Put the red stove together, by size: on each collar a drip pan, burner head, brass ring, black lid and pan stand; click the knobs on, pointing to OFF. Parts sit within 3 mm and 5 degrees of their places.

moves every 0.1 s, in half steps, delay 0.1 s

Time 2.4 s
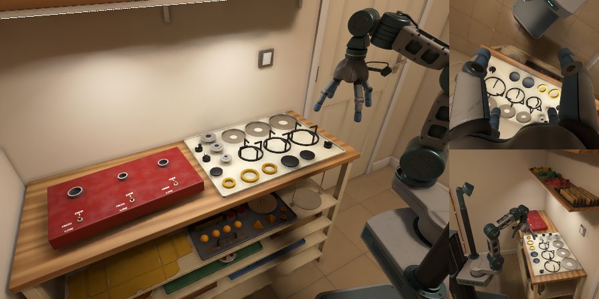C534 R598600463500600500401500486160t500407658i593500658m500593658r407500658e650559419

hold
B496500500
B486500500
B472500500
B459500500
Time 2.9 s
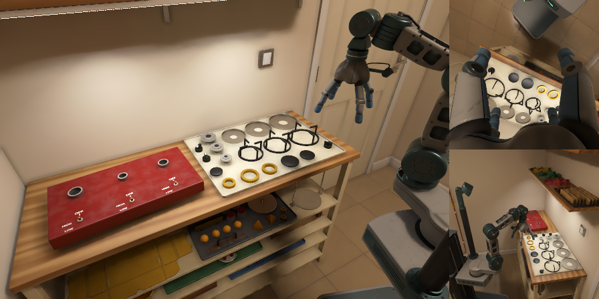C534 R599600460500600500401500487160t500407658i593500658m500593658r407500658e651559417

B449500501
B443500501
B440500501
B440500500
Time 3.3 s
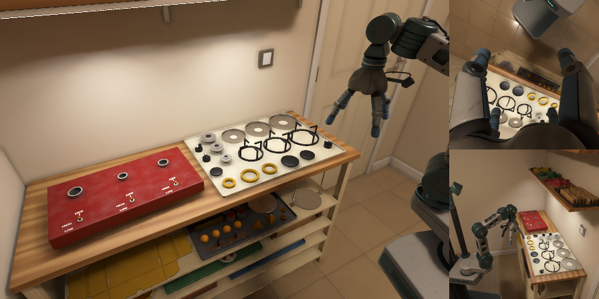C534 R602600437500600500401500486160t500407658i593500658m500593658r407500658e653559396

B443500500
B450500500
B460500501
B473500500
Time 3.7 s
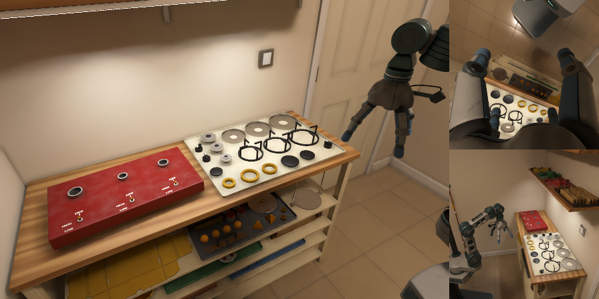C534 R605600415500600500401500486160t500407658i593500658m500593658r407500658e657559372

B487500500
B497500503
B501500511
B502500523
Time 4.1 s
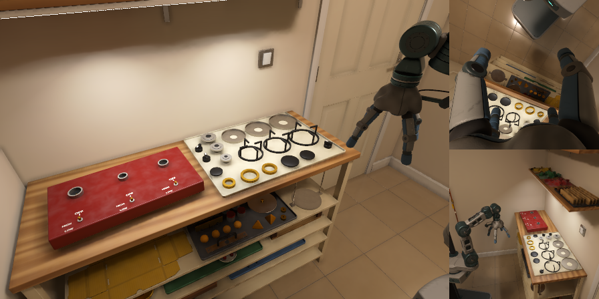C534 R605600408500600500401500486160t500407658i593500658m500593658r407500658e658559364

B502500534
R498500499 B502500543
R498500499 B502500551
B502500559
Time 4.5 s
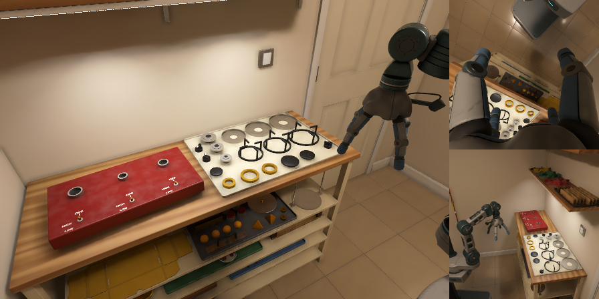C534 R594600402500600500403500475160t500407658i593500658m500593658r407500658e652559364

R499500499 B503500565
B503500570
B503500575
B503500579
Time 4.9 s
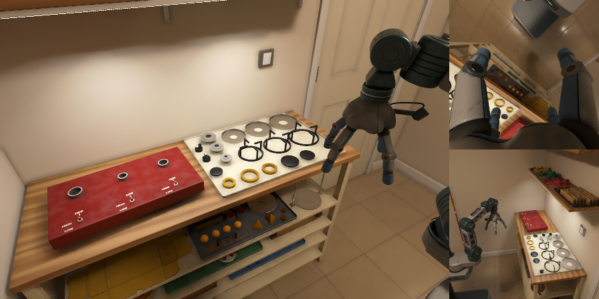C534 R577600386500600500410500456160t500407658i593500658m500593658r407500658e641559362

B503500580
R500500500 B504500580
B504500579
B503500576
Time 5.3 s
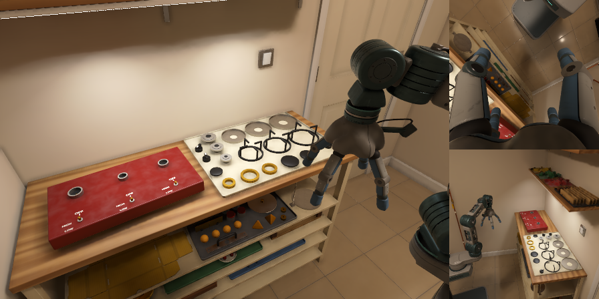C534 R560600364500600500423500436160t500407658i593500658m500593658r407500658e629559356

B503500572
B503500566
B502500560
B502500552
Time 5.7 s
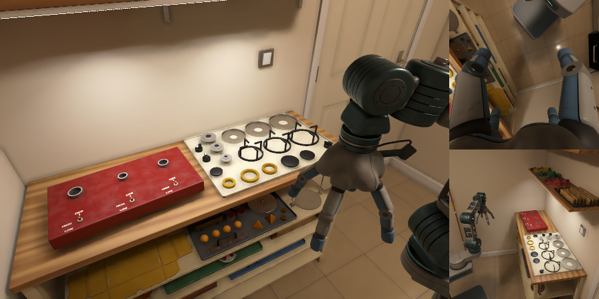C534 R551600344500600500437500422160t500407658i593500658m500593658r407500658e619559348

B502500543
R500500502 B502500534
B501500524
R500500502 B501500513
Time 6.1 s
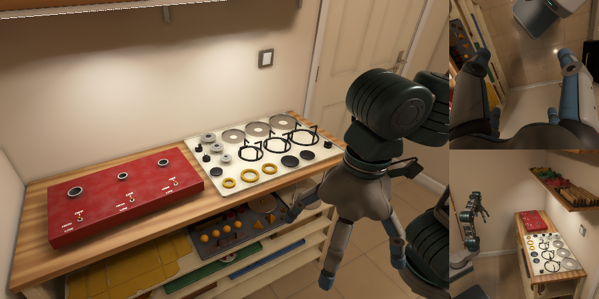C534 R547600328500600500449500414160t500407658i593500658m500593658r407500658e614559342

R500500504
hold
hold
hold
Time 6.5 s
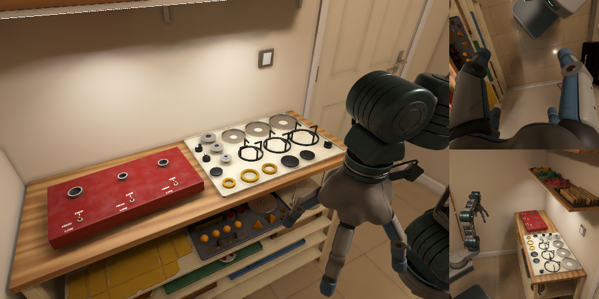C534 R547600327500600500450500413160t500407658i593500658m500593658r407500658e613559341

hold
hold
B505500500
B515500500
B528500501
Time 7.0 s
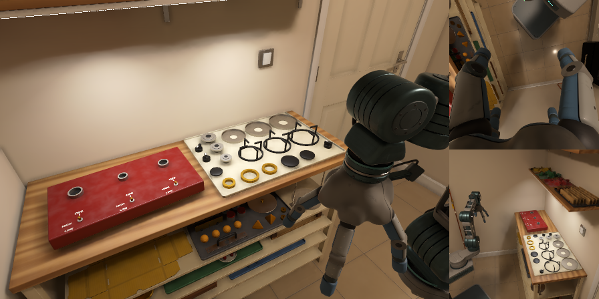C534 R547600327500600500450500413160t500407658i593500658m500593658r407500658e613559341

B540500501
B550500501
B557500501
B561500501
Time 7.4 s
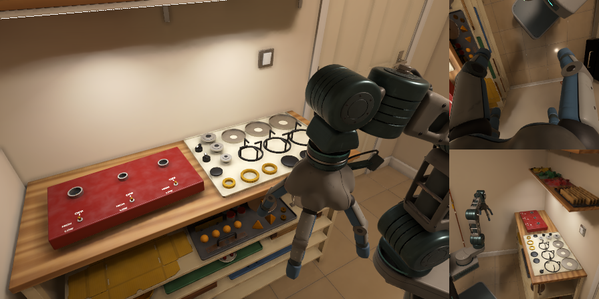C534 R532600335500600500450500413160t500407658i593500658m500593658r407500658e599559350

B562500501
B562500501
B558500501
B552500500
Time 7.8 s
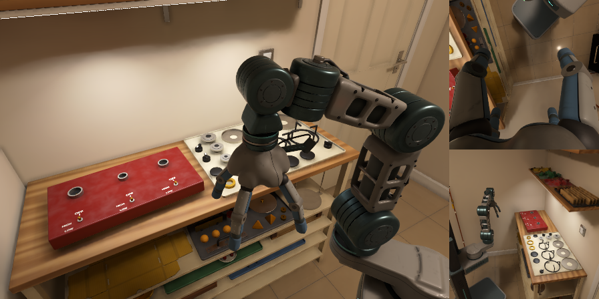C534 R509600349500600500450500413160t500407658i593500658m500593658r407500658e575559363

B543500500
B532500500
B519500500
B508500499
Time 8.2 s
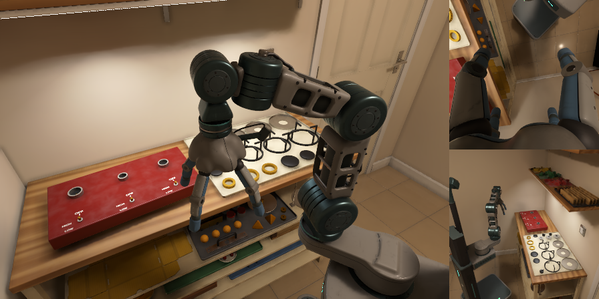C534 R492600359500600500450500413160t500407658i593500658m500593658r407500658e559559373

B506500492
B512500479
B522499463
R496502506 B530499451
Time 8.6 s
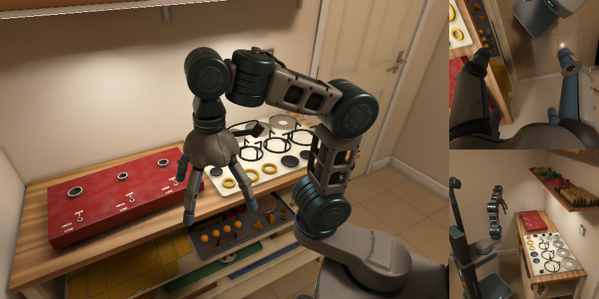C534 R489600363500600500448500414160t500407658i593500658m500593658r407500658e556559376

B537498442
R500500502 B542498435
B545497429
R501500504 B547497427
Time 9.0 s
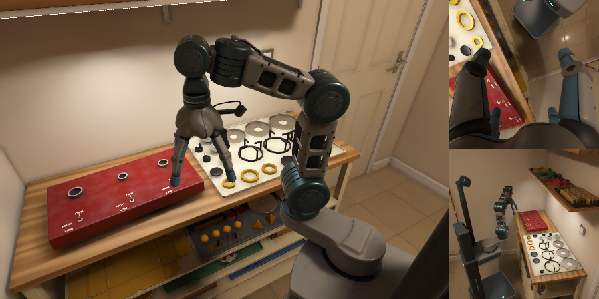C534 R482600387500600500436500423160t500407658i593500658m500593658r407500658e549559393

B547497428
B545497431
B541497436
B536498444
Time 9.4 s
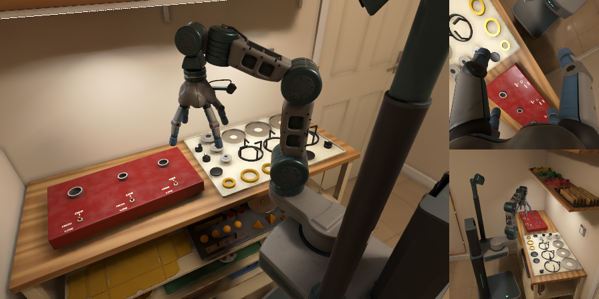C534 R478600431500600500419500441160t500407658i593500658m500593658r407500658e544559417

B530498456
R500500496 B523499467
B514499480
R499498496
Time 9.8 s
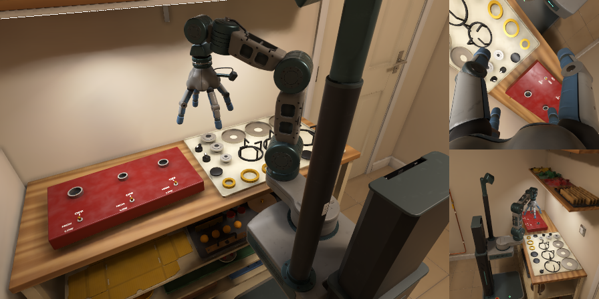C534 R480600457500600500411500453160t500407658i593500658m500593658r407500658e544559433

hold
hold
hold
hold
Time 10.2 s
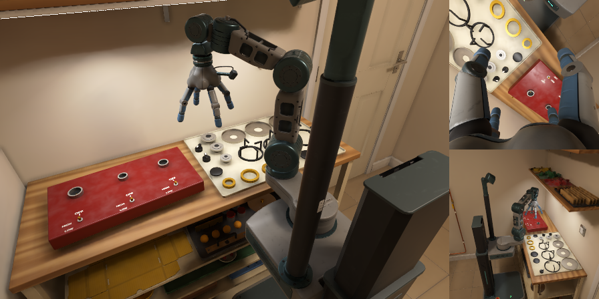C534 R480600458500600500411500454160t500407658i593500658m500593658r407500658e544559434

hold
R513506518500506500500t500505500i495500500m500495500r505500500 B500500500
R525514541500512500500
R540524565500514500500t500505500
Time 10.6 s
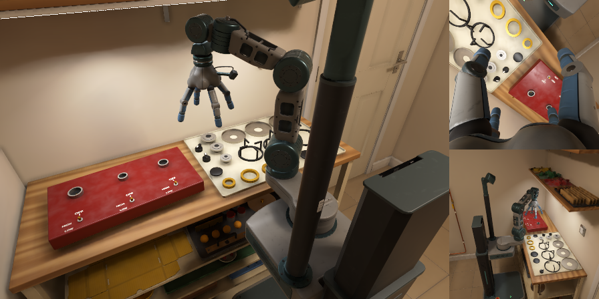C534 R481600459500600500411500455160t500407658i593500658m500593658r407500658e545559434

R550536580500516500500t500504500i496500500m500496500r504500500
R557544589500518500500t500511503i482500504m500482504r518500504
R560548593500520500500t500501500i498500500m500498500r502500500
R558552594500522500500t500514502i479500503m500479503r521500503
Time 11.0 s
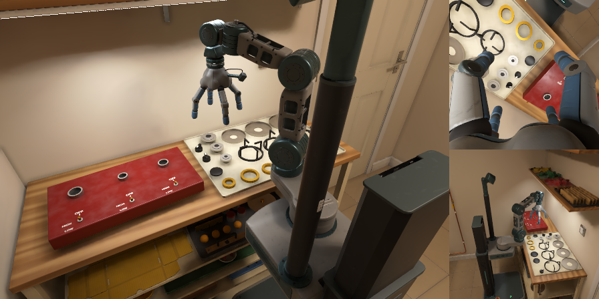C534 R491608475500600500406500466149t500416658i584500659m500584659r416500659e550559437

R558554594502522499500t500496498i507500497m500507497r493500497
R558554594503522500500
R558554594501522502500i512500497m500512497r488500497
R558554594501524502500
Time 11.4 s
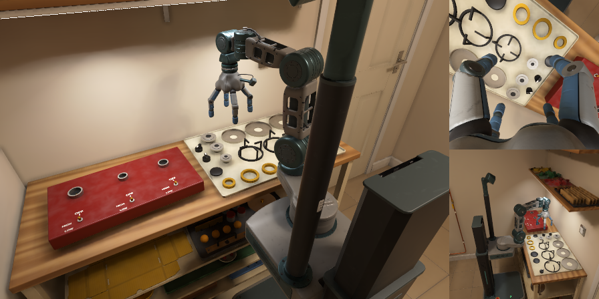C534 R502617492501600500402500479137t500420659i577500660m500577660r423500660e552559442

R557556592500524500500
R556556591502524499500
R556556591503522500500
R556558591503522500500
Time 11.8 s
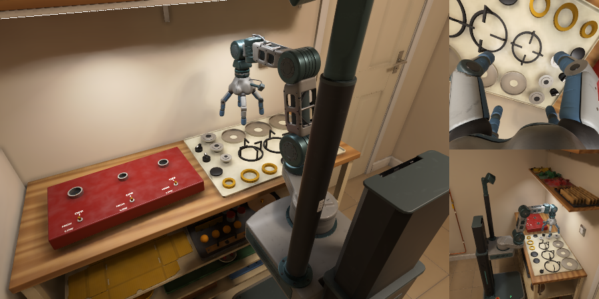C534 R514629512500600499400500496151t500415657i585500658m500585658r415500658e552561453

R556560591502522499500
R553560590502522499500
R552560589503520500500
R550558580503520500500
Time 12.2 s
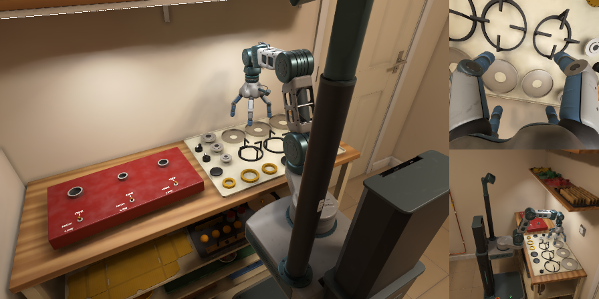C534 R527643533500600499401500514151t500415657i585500658m500585658r415500658e552567467

R542556568503518500500
R530550555502516499500
R523542542502514499500
R515534528
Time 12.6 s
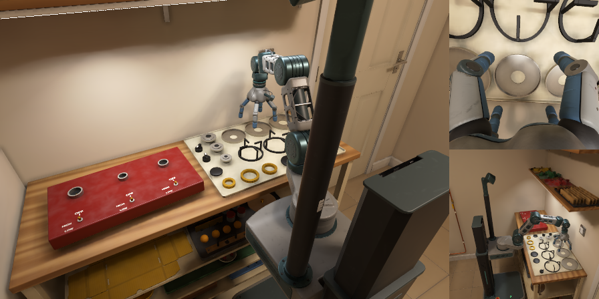C534 R536655548500600499404500527151t500415657i585500658m500585658r415500658e554575480

R509526516
R503514508
hold
hold
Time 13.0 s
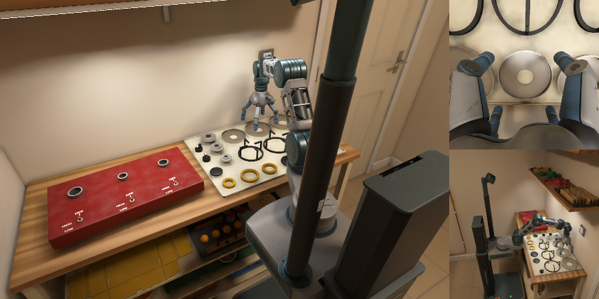C534 R539660552500600500405500530151t500415657i585500658m500585658r415500658e554578484

R499500498
hold
R497510500
R496526498
R493540497
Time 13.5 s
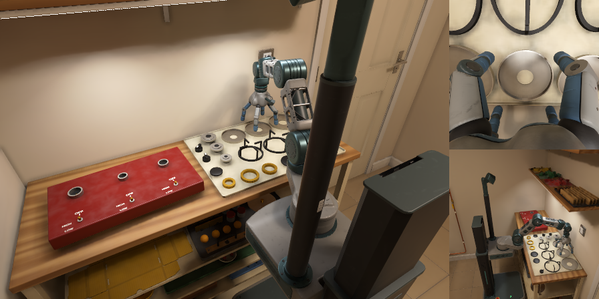C534 R539661552500600500405500530151t500415657i585500658m500585658r415500658e554578484

R496542498
R499538498t500504501i494500502m500494502r506500502
R500528500t500517503i474500504m500474504r526500504
R500518500t500507501i489500502m500489502r511500502
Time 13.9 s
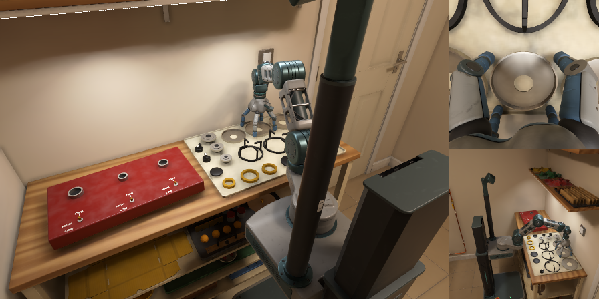C534 R538670551500600500405500530146t500417658i582500658m500582658r418500658e553580485

Rt500518501i471500501m500471501r529500501
Rt500495498i506500497m500507497r494500497
Rt500504500i494500500m500495500r505500500
Rt500525501i463500499m500463499r538500499
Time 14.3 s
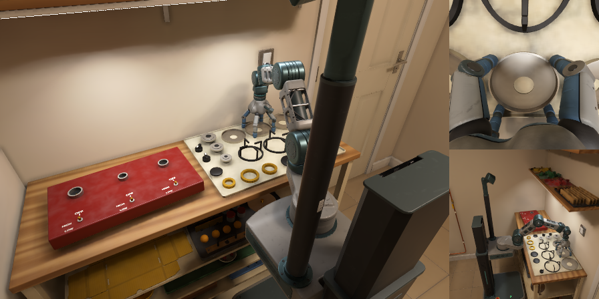C534 R538671552500600500405500530138t500421658i578500659m500578659r422500659e553580486

Rt500545497i433500489m500433489r567500489
Rt500550494i425500482m500425482r575500482
hold
hold
R501476502
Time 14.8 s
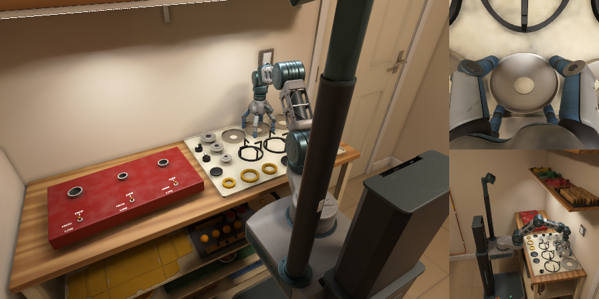C534 R538671551500600500405500530132t500425658i575500659m500575659r424500659e553580486

R498450497
R480436482
R459442463
R429454443
